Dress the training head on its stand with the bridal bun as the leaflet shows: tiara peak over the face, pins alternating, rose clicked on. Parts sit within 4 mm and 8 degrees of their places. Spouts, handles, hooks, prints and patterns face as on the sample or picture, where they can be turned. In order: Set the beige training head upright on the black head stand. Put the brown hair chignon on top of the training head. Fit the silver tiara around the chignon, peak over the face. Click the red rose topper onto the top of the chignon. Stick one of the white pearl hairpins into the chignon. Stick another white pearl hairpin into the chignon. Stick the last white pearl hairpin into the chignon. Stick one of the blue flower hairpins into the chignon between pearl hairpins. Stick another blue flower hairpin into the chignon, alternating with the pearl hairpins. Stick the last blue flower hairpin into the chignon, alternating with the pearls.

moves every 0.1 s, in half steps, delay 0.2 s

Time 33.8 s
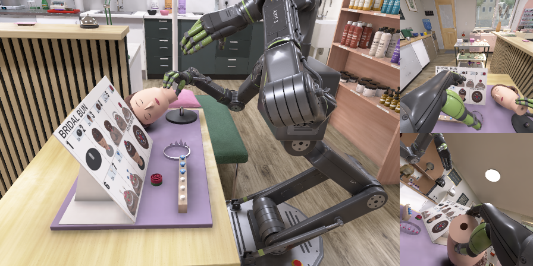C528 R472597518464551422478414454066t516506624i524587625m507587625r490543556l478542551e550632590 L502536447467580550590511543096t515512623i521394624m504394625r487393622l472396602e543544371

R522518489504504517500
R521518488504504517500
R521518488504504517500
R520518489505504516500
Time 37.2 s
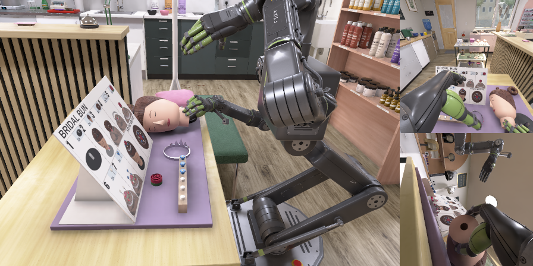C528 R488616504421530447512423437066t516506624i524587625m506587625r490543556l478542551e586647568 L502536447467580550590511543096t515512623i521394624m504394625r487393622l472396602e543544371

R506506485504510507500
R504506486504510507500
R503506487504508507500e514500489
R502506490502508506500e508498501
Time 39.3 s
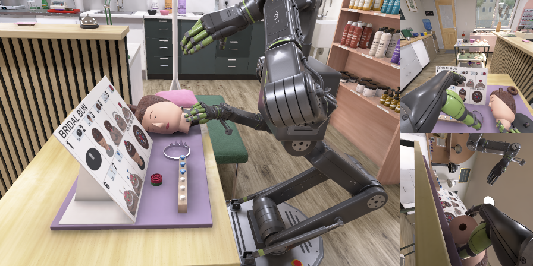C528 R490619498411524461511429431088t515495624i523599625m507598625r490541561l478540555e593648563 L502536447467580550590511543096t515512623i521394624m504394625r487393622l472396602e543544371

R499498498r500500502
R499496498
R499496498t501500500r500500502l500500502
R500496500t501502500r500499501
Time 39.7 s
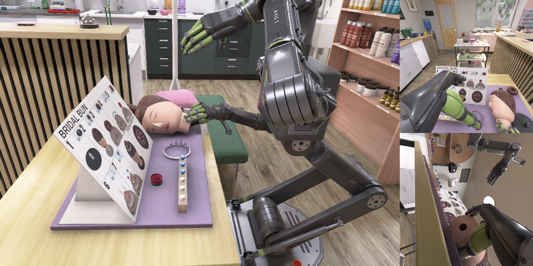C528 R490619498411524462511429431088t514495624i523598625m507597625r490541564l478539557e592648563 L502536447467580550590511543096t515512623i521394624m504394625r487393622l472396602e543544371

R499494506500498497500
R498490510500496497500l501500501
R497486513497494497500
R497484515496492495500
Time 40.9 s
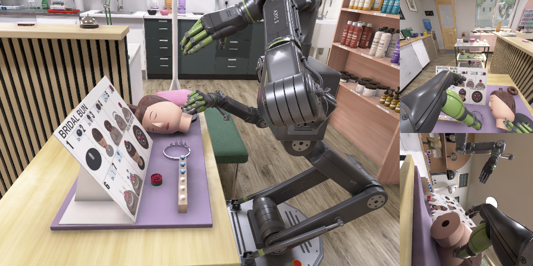C528 R489610505420531448514425435086t515496624i523598625m507597625r490540566l479539560e583646573 L502536447467580550590511543096t515512623i521394624m504394625r487393622l472396602e543544371

R491468523501488492500
R491472518501488492500
R493478514501492494500
R495484509502494496500
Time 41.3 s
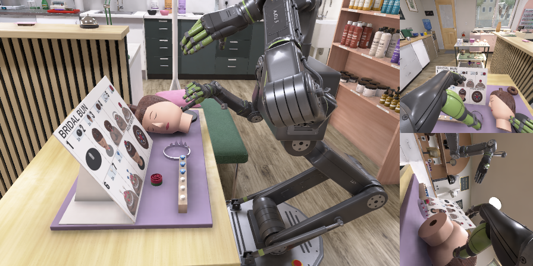C528 R487604509428536441515425436086t515496624i523598625m507597625r490540566l479539560e574643581 L502536447467580550590511543096t515512623i521394624m504394625r487393622l472396602e543544371

R497490505
hold
hold
hold
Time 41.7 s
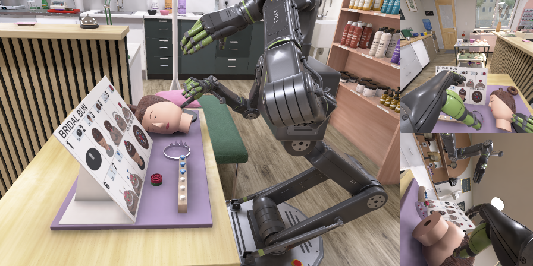C528 R487601511431539439515425436086t515496624i523598625m507597625r490540566l479539560e569640585 L502536447467580550590511543096t515512623i521394624m504394625r487393622l472396602e543544371

hold
R500500500
R497502500
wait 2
R500500500
hold
Rt500506500i500495500m500495500
R495492504502498499500t500513500i500488500m500488500
R491484508502496496500t500513500i500488500m500488500
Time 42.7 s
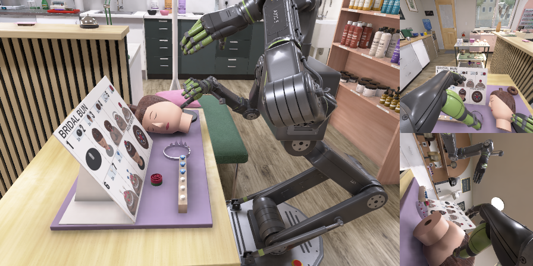C528 R486602511431539439515425436086t515497624i523597625m507597625r490540566l479539560e569640585 L502536447467580550590511543096t515512623i521394624m504394625r487393622l472396602e543544371

R485474513505492493500t500513500i500488500m500488500
R477466513510488490500t500501500i500499500m500497500
R467462514514488486500t500510500i500495500m500495499r500500499l500500499
R458462511517490486500t500502500m500496500r499500500l500499500
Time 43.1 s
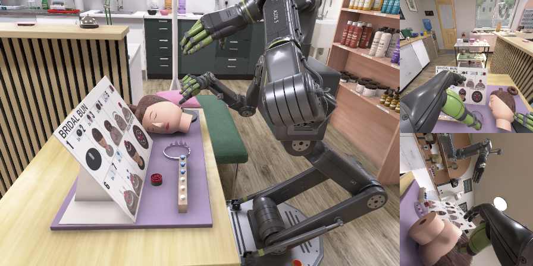C528 R484598513436543437516427434057t515511624i523583625m507583625r490540566l479539560e564638588 L502536447467580550590511543096t515512623i521394624m504394625r487393622l472396602e543544371

R449464508520490484500t500504500i500495500m500495500
R446468503522492482500t500501500i500499500m500499500r500500501
R440476500522496482500t501518497i500491499m500492498r500501499l500501499
R438482497522498482500t500501500i500498500m500499500r500501500l500501500
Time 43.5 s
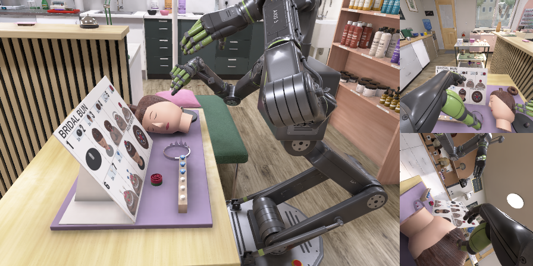C528 R475591515447559439513435426049t515515624i523580625m507579625r490540566l479539560e545626594 L502536447467580550590511543096t515512623i521394624m504394625r487393622l472396602e543544371

R435486493523498481500t501511498i500493499m500493499r500501499l500501499
R434490489523498481500t499491501i500503500m500503501r500500501l500500501
R436496488523500481500i500502500
R437500487523502481500
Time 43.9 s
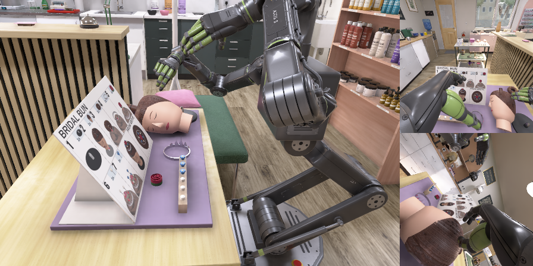C528 R461589514458575450506447415035t516524623i523574625m507574624r490541565l478540559e527613592 L502536447467580550590511543096t515512623i521394624m504394625r487393622l472396602e543544371

R440502487520502481500
R445504486520502481500
R449506485520502481500
R453508484520502481500
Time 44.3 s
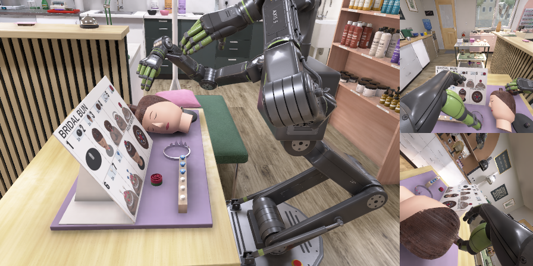C528 R448590512471588463499461408046t515516624i523577625m507577625r490540566l478539560e512601583 L502536447467580550590511543096t515512623i521394624m504394625r487393622l472396602e543544371

R460510483521502478500
R466510484521504478500
R473510483520504481500
R479510484520504481500
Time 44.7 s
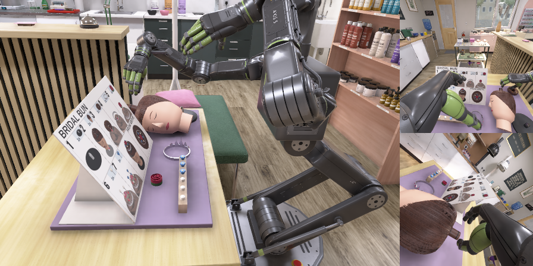C528 R438593509486596478493477403046t515516624i523577625m507577625r490540566l478539560e503589571 L501536447467580550590511543096t515512623i521394624m504394625r487393622l472396602e543544371

R487508485519502482500
R495506484517502483500
R500506487513502487500
R502504493509502492500
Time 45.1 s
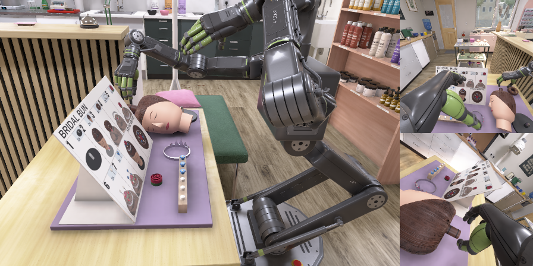C528 R434596505500600493489493401046t515516624i523577625m507577625r490540566l478539560e498579559 L502536447467580550590511543096t515512623i521394624m504394625r487393622l472396602e543544371

R503500497505502496500
hold
hold
hold
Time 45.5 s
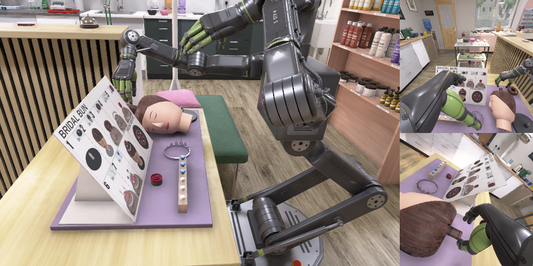C528 R434597504506600498487499401046t515516624i523577625m507577625r490540566l478539560e496575553 L502536447467580550590511543096t515512623i521394624m504394625r487393622l472396602e543544371

hold
R503498503
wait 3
R507506502
R513516503502498499500
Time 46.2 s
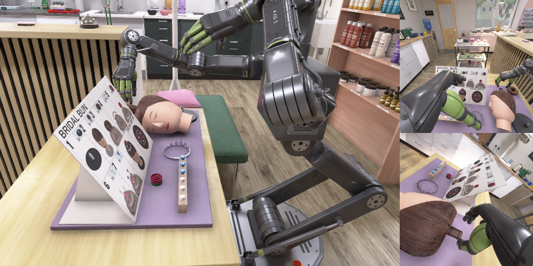C528 R434597504506600498487499401046t515516624i523577625m507577625r490540566l478539560e496575554 L502536447467580550590511543096t515512623i521394624m504394625r487393622l472396602e543544371

R511524504
R508528501
R506528501
R501528502
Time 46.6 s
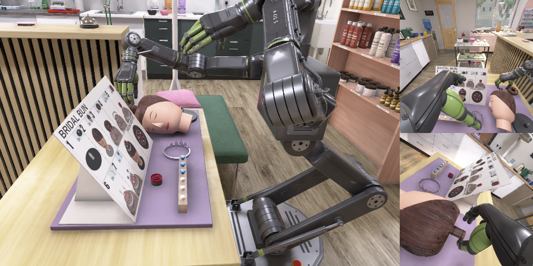C528 R436600504506600499488500401046t515516624i523577625m507577625r490540566l478539560e497578555 L502536447467580550590511543096t515512623i521394624m504394625r487393622l472396602e543544371

R501522502
R501516502
R501512502
R503512500
